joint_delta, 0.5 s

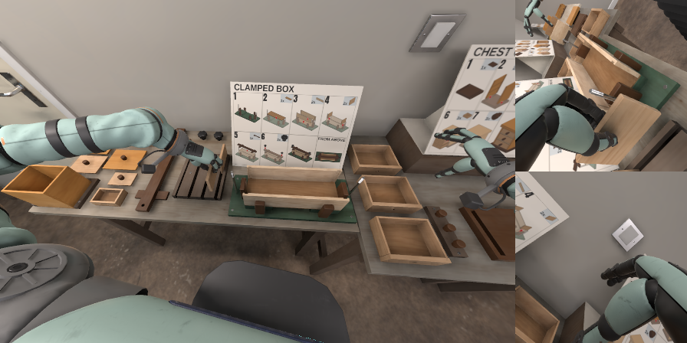R joints 1 68 9 127 50 -47 49, 493 -360 218, 57 8 -82, 81 11 58, 81, tips 13 -10 103, 18 89 104, 3 90 105. L joints 48 89 -49 128 113 -51 -28, 396 227 138, 20 3 -98, -14 99 0, 4, tips 13 -32 105, 18 -49 105, 3 -49 105. Torso joints 254. Base. Head 12 48. Camera 127 16 551, 56 14 -81, 21 -98 -2

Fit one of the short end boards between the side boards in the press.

R501500499499500500500500t500500500i500500500m500500500 L657444519526536406694496t501487495i499509497m500505498 B500500500
